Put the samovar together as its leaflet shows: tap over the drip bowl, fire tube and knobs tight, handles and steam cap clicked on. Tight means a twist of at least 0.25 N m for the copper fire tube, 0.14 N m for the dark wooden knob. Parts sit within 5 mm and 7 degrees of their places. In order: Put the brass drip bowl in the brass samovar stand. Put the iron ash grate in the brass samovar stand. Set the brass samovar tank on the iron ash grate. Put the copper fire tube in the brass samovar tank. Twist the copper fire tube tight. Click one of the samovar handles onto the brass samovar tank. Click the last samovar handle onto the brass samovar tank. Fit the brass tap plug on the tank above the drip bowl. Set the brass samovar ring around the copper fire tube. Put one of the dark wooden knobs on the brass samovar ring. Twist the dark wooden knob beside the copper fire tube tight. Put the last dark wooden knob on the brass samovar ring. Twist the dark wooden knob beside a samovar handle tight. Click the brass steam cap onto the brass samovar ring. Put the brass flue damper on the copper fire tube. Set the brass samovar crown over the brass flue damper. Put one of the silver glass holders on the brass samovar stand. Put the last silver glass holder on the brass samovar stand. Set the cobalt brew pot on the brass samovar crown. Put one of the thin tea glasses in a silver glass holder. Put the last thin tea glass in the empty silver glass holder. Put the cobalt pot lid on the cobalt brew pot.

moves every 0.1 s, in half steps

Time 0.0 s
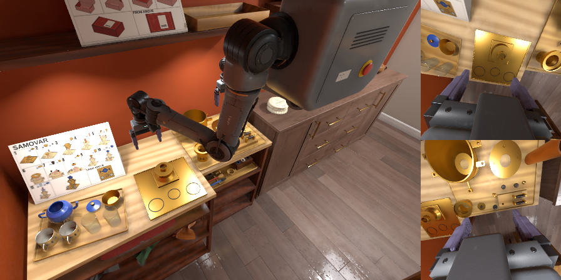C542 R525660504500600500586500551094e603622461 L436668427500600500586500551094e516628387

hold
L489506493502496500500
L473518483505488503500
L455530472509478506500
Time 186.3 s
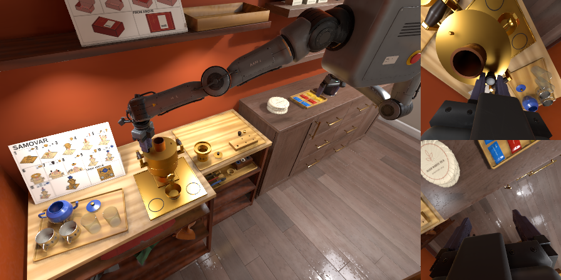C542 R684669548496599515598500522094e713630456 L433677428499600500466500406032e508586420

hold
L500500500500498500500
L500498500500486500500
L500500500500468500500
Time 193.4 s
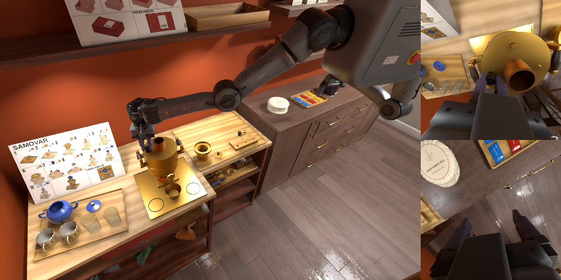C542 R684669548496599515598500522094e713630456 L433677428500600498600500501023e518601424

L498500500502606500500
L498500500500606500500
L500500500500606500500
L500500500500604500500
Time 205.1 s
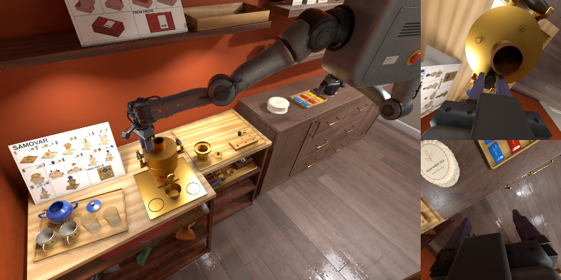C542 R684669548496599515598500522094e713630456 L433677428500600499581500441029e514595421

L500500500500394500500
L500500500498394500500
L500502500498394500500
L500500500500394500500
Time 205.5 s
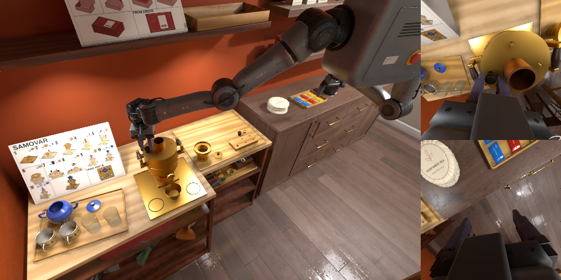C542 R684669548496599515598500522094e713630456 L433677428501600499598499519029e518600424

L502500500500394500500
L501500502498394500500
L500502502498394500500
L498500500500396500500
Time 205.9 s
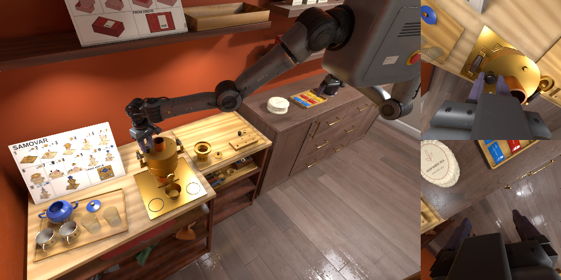C542 R684669548496599515598500522094e713630456 L433677428502600500553499585029e521605428

L500500500500396502500
L500500500498394500500
L501502502498394500500
L498498500500394500500
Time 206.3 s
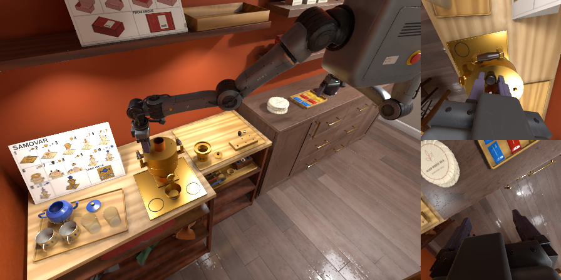C542 R684669548496599515598500522094e713630456 L433677428501600501474499597029e521605432

L500500500500394500500
L498500500498394500500
L498500501498396500500
L500500500500396500500e480474522
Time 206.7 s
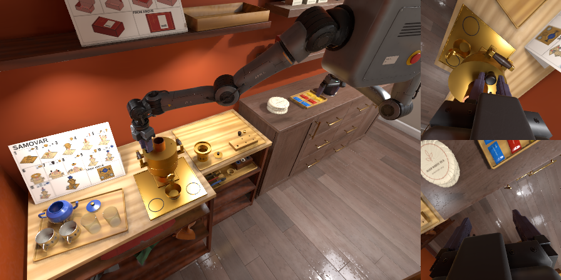C542 R684669548496599515598500522094e713630456 L433677429500600502412499547029e519602437

L500500498500394500500
L500498500498394500500
L500498500498396500500
L500500500500394500500
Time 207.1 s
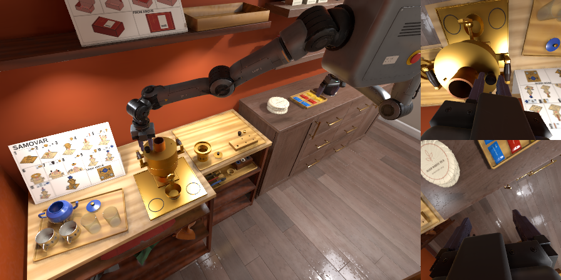C542 R684669548496599515598500522094e713630456 L433677428499600501405499468029e514595441

L500500500500394500500
L498498500500396500500
L500500500500400500500
L500500500500426500500
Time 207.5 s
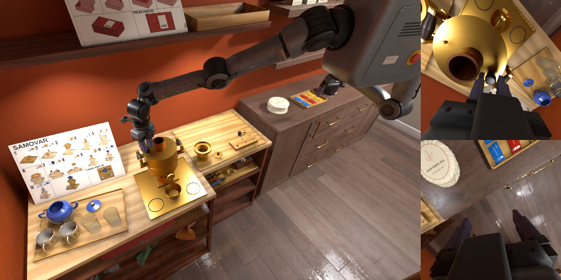C542 R684669548496599515598500522094e712630456 L433677428498600501457500410029e509588441

L500500500500456500500
L500500500499480498500
hold
L500498498500500500500
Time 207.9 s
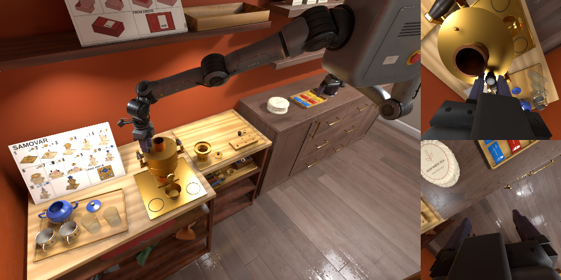C542 R684669548496599515598500522094e713630456 L433677428499600500477499403029e508585440

hold
L500502500
L498500500
hold
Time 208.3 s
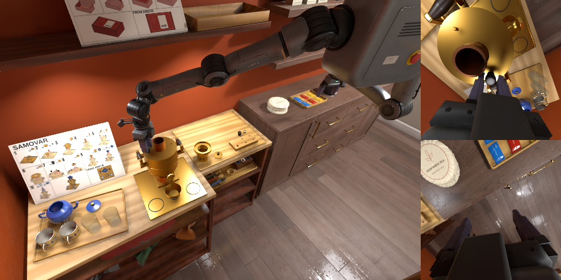C542 R684669548496599515598500522094e713630456 L433677428499600500477500403029e508586440

L500500500500500500484
hold
L500500500
hold
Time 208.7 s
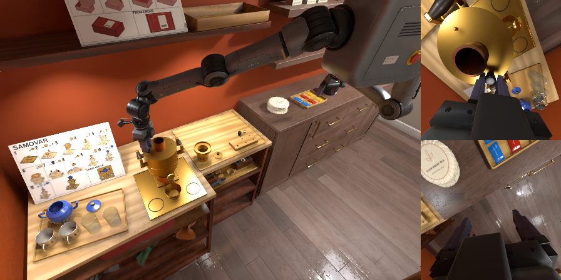C542 R684669548496599515598500522094e713630456 L433677428499600500476500403023e508586440

hold
hold
L500500500500502500500
L500500500500514500500
L500500500500532500500e509516506
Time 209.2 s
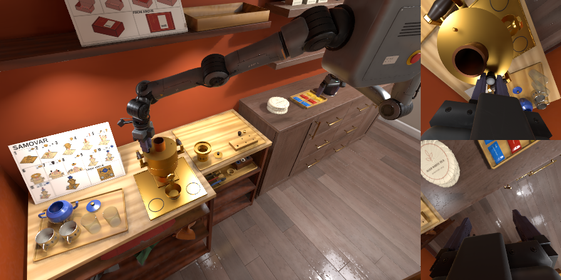C542 R684669548496599515598500522094e713630456 L433677428499600500472500404023e508586440

L500500500500562500500
L500500500500590500500
L500500500500602500500
L500500500500604500500
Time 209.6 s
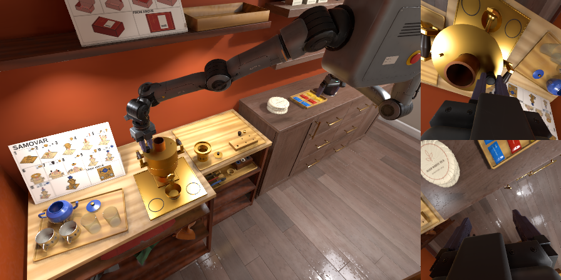C542 R684669548496599515598500522094e713630456 L433677428499600501422500437023e511592441

L500500500500604500500
L500500500502604500500
L500500500502604500500
L500500500500604500500
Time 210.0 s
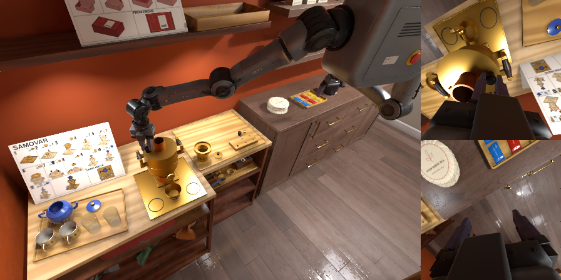C542 R684669548496599515598500522094e713630456 L433677429500600502401500513023e516598439

L500500498500604500500
L500502498500604500500
L500502498500604500500
L500502498500600500500
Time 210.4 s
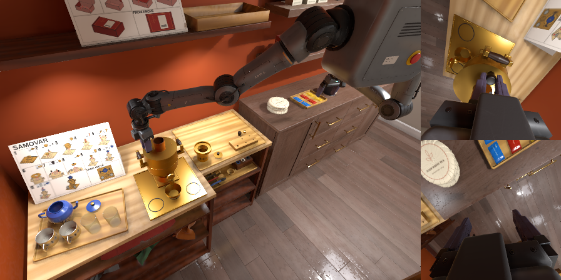C542 R684669548496599515598500522094e713630456 L433677428501600501440500580023e519603435

L500502498500574500500
L502502499500544500500
L502502499500520500500
hold
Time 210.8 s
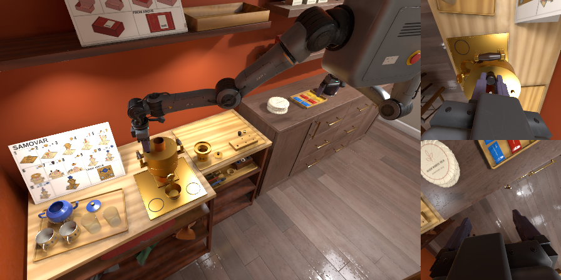C542 R684669548496599515598500522094e713630456 L433677429501600501476500597022e521605433

hold
L502504499500498500510
L502504499500498500507
hold
hold
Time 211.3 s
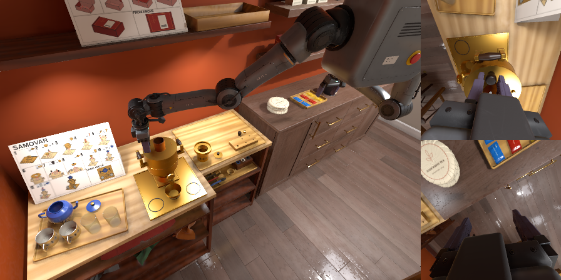C542 R684669548496599515598500522094e713630456 L433677428501600501476500597032e521605433

L498500500500492500500
L498500500500478500500
L500502500500468500500
L502504500500464500500
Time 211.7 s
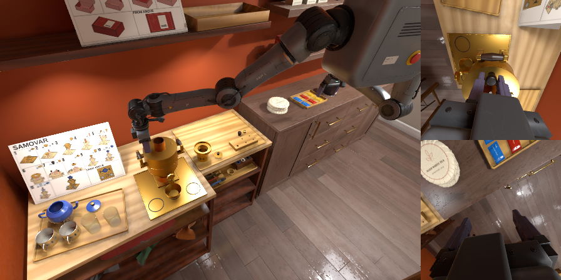C542 R684669548496599515598500522094e713630456 L433677428501600501462500593029e521605434

L500504502500462500500
L500504502500462500500
L500504500500464500500
L500504498500464500500
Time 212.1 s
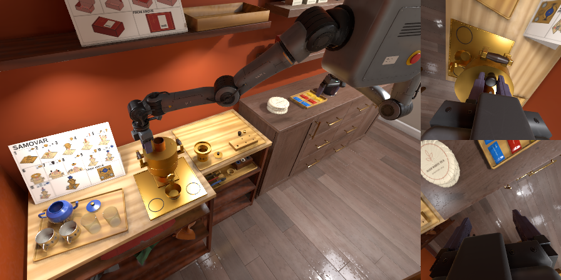C542 R684669548496599515598500522094e713630456 L433678428501600501437499578029e519603436

L500502500500472500500
L500500500500486500500
hold
hold
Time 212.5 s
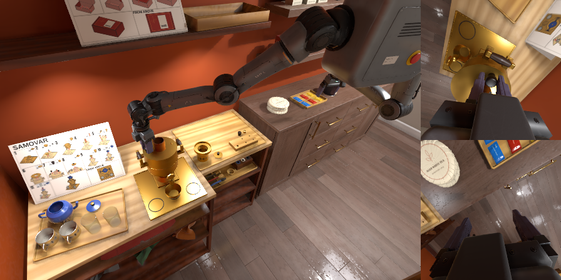C542 R684669548496599515598500522094e713630456 L433679428501600502427499569029e519603436

hold
L500500500500500500484
hold
hold
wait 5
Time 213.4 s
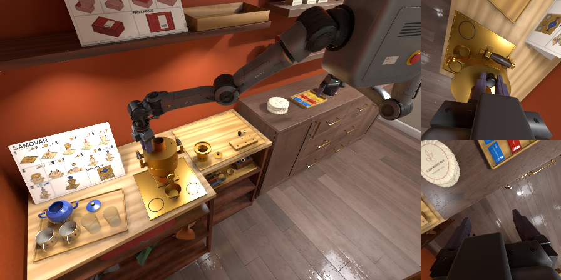C542 R684669548496599515598500522094e713630456 L433679428501600502427499569023e519603436

L500500500500510500500
L500500500500524500500
L500500498500538500500
L502500499500550500500
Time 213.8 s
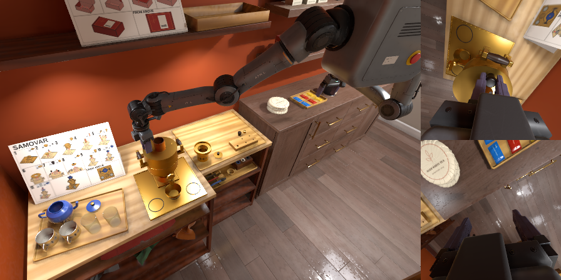C542 R684669548496599515598500522094e713630456 L433678428500600502439499579024e519603436

L502500499498554500500
L504500499499556498500
L503502497500544498500
L503502497500522500500
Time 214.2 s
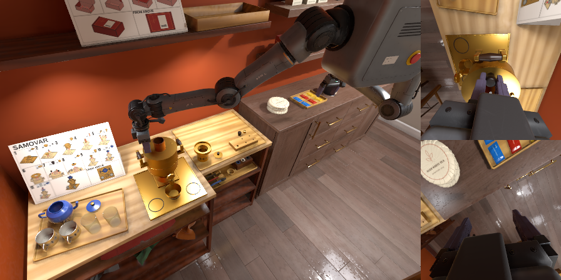C542 R684669548496599515598500522094e713630456 L433678429501600501472499596024e520605434

hold
hold
L500500498500500500500
hold
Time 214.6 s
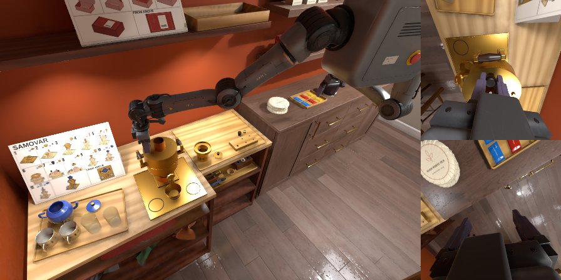C542 R684669548496599515598500522094e713630456 L433678429500600501474499597023e521605434

hold
hold
L500500500
hold
hold
hold
L500500498500500500510
L500500498500500500506
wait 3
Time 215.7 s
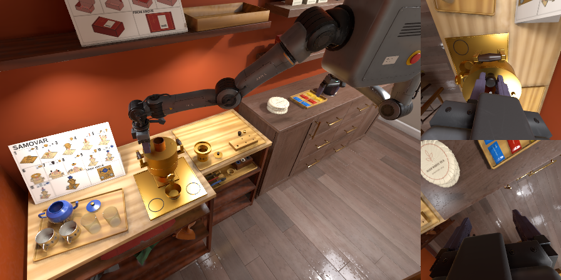C542 R684669548496599515598500522094e713630456 L433678428500600501474499597033e521605434

L500500500
hold
hold
L500500500500500500518
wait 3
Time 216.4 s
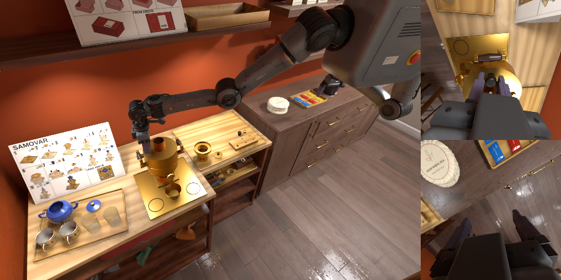C542 R684669548496599515598500522094e713630456 L433678428501600501474499597038e521605434

hold
hold
hold
L500488500
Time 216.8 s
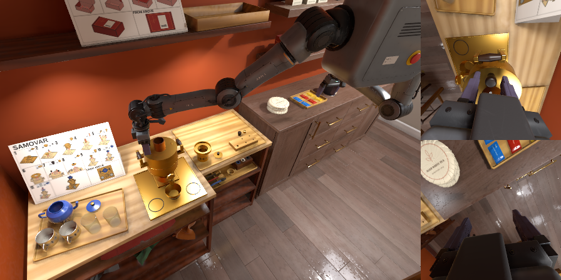C542 R684669548496599515598500522094e713630456 L433678428501600501474499597047e521605434

L502472499499502498500
L504456499500504502500
L506446501500508508500
L524448510499512512500
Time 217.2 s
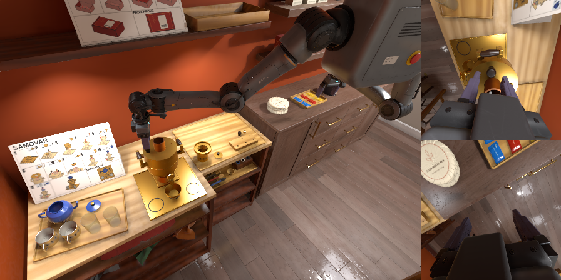C542 R684669548496599515598500522094e713630456 L434668429496600501479499598047e525609433

L549452518499516514500
L576464527499520512500
L593480533498522510500
L597496539498522508500
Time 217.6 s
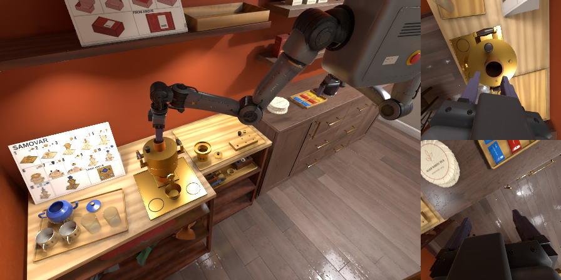C542 R684669548496599515598500522094e713630456 L451661435487599500494499600047e544622432

L598508545499522506500
L594518552499524504500
L591528558500524500500
L586536561499522498500
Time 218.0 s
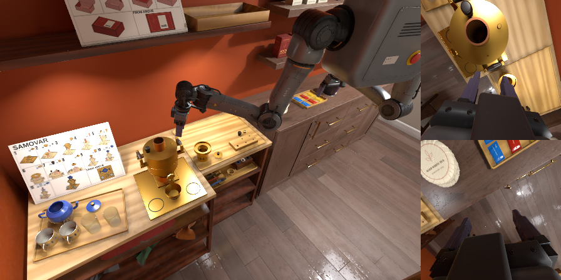C542 R684669548496599515598500522094e713630456 L472665447485599502511499599047e565630432

L581538562499522496500
L581540564500524494500
L579542565498524491500
L578544567498522491500
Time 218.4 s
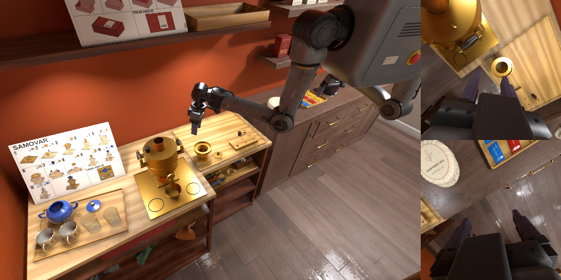C542 R684669548496599515598500522094e713630456 L490674461490599503529500596047e579632431

L576544566498522491500
L576544566498524491500
L574546566498524493500
L572546567498522493500
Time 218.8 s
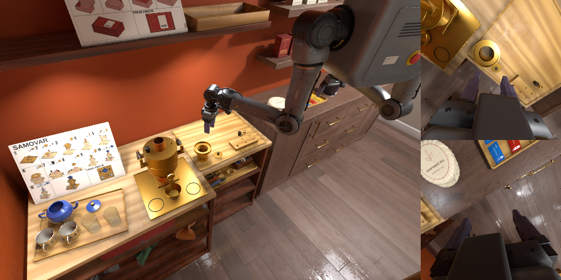C542 R684669548496599515598500522094e713630456 L506685476496600502545500589047e586632429

L572548567498522493500
L569546569497522495500
L570548567499522496500
L568548566499524498500
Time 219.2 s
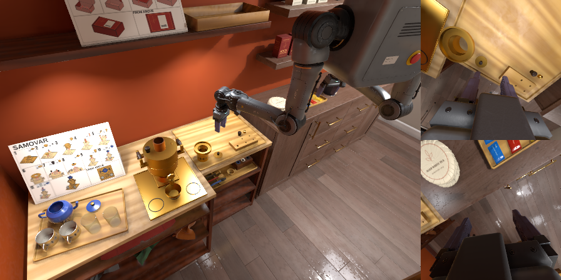C542 R684669548496599515598500522094e713630456 L522695491500600500560500580047e587632428

L569548569499524498500
L567548568500522498500
L567548570500522500500
L567550570500522500500
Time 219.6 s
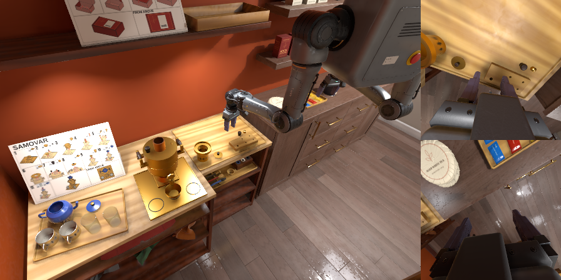C542 R684669548496599515598500522094e713630456 L537706506500600498573501568047e585632431

L565550568502522500500
L567548568502522499500
L567548568500524498500
L555540559500520500500
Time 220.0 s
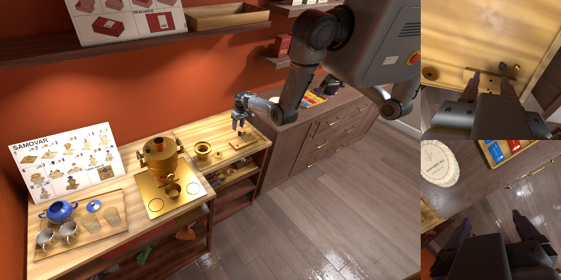C542 R684669548496599515598500522094e713630456 L552717521500600499584501554047e583632441

L539530543502514500500
L523518524502508500500
L510506511
hold
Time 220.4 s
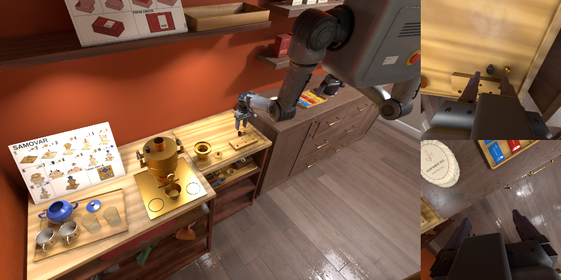C542 R684669548496599515598500522094e713630456 L556720526500600499587501550047e582631447

hold
L500502498
L500516498
L500530498500498498500
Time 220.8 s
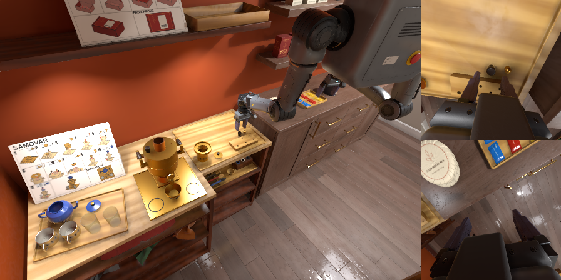C542 R684669548496599515598500522094e713630456 L556723525500600499586500550047e582631447

L500538500
L500540502
L500534500
L500522500
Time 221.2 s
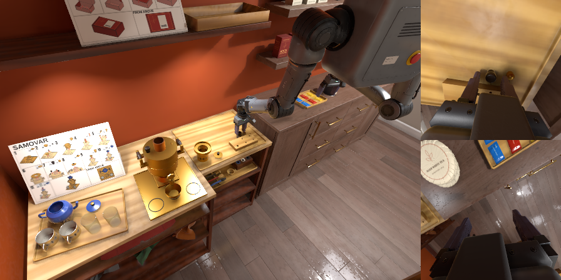C542 R684669548496599515598500522094e713630456 L556731526501600499586500551047e581630452

L500510500
hold
L500500500
hold
L500500500500500500466
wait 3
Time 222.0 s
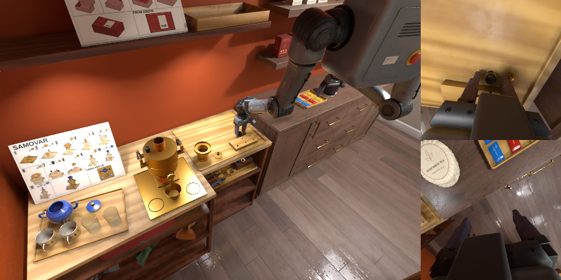C542 R684669548496599515598500522094e713630456 L556732526501600500586500551044e581630453

hold
hold
hold
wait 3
R500494500 L500496500
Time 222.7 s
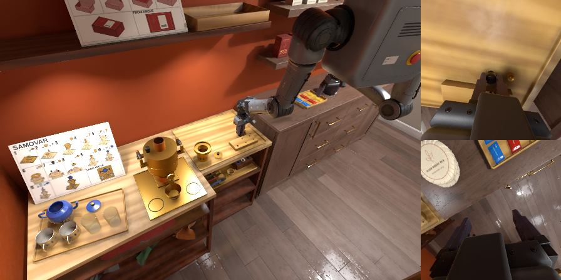C542 R684669548496599515598500522094e713630456 L556732526501600500586500551022e581630453

R500482500e500482500 L500482500e502482499
R500466500e498464500 L500468500e502464500
R500458502e500458500 L500460502e500458500
R500462500e500460500 L500460500e500460498
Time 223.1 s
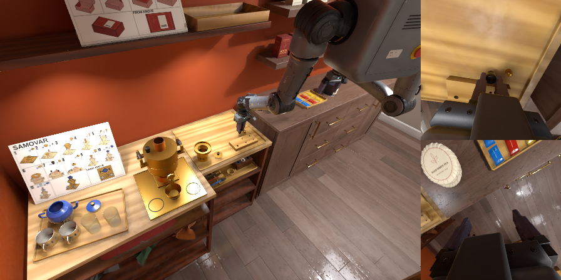C542 R684662548496599515598500522094e713624456 L556725526500600500586500551022e581624453

R500472500e499466498 L500470498e500466500
R500488500e499482498 Le500482502
L500498500
hold
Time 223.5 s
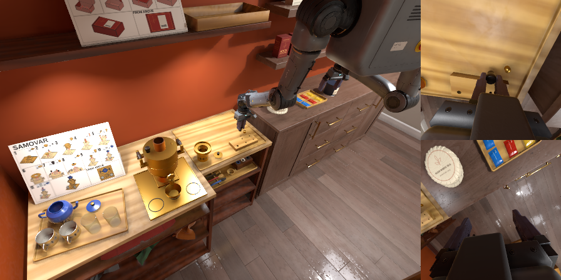C542 R684659548496599515598500522094e712620456 L556721525501600500586500551022e581619453

R500498500
hold
L497498497
L483490485500496500500
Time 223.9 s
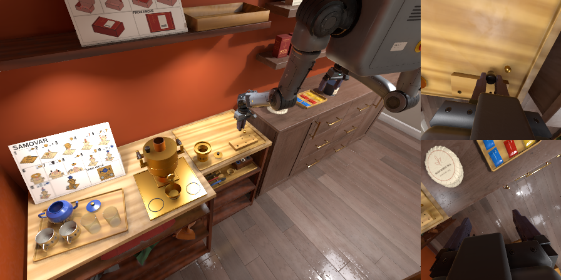C542 R684659548496599515598500522094e713620456 L556721525501600500586500551022e581619452

L464478470500490500500
L444466451500482500500
L430458441500478500500
L423456435500478500500
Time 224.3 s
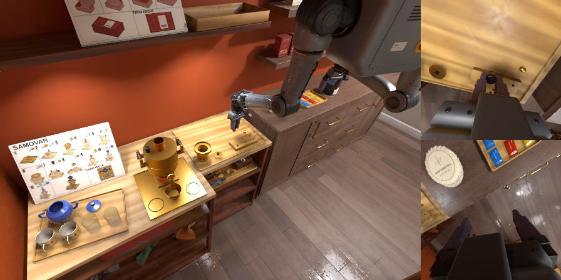C542 R684659548496599515598500522094e713620456 L543713514501600500578499563022e582621443

L423454435500478500500
L423454435500478500500
L425456436498478501500
L425454436498478501500
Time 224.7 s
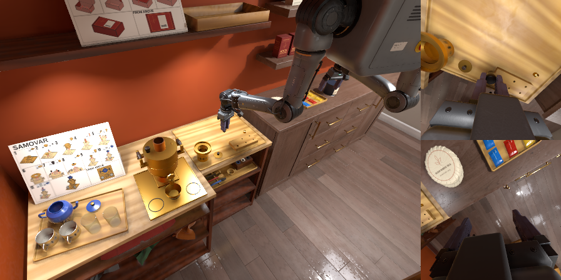C542 R684659548496599515598500522094e713620456 L526703500500600500566500575022e583622435

L423454435500478500500
L423454435500478500500
L425454436500476500500
L425454436500476500500
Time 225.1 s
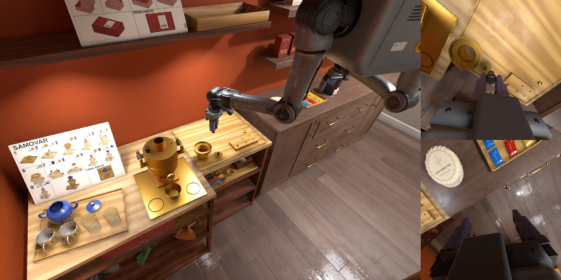C542 R684659548496599515598500522094e713620456 L509692485501600501552499586022e583622434

L425456436498478500500
L423454437498478500500
L423452437500478502500
L425454436500478502500
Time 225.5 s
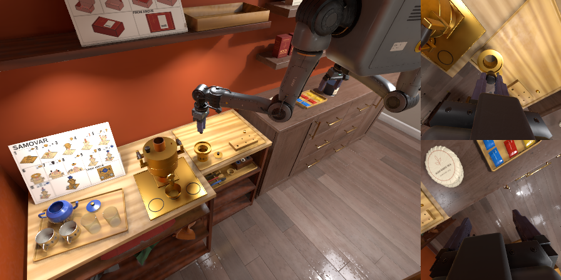C542 R684659548496599515598500522094e713620456 L492682471500600501537499593022e577621436

L423454435498478500500
L423454435498478500500
L423454435500478500500
L426458434500478500500
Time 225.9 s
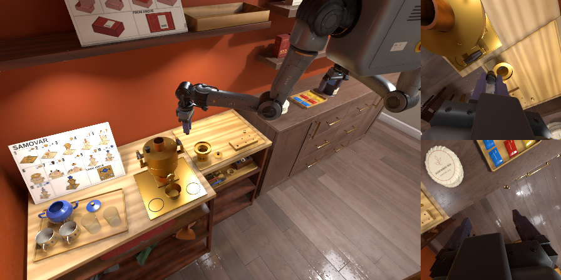C542 R684659548496599515598500522094e713620456 L475672457501600501520499598022e565620437

L423462435500478500500
L427474438500480500500
L437488447500482502500
L459508465498486501500
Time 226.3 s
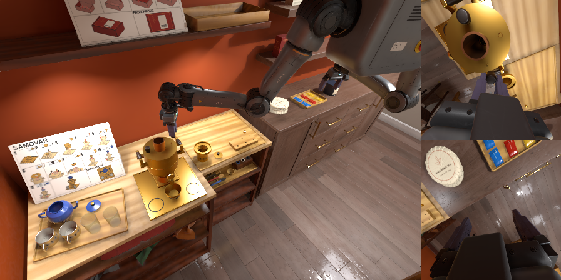C542 R683659548496599515598500522094e713620456 L461667445501600501507499600022e551615436

L478522480498490500500
L493518494
hold
L500500500
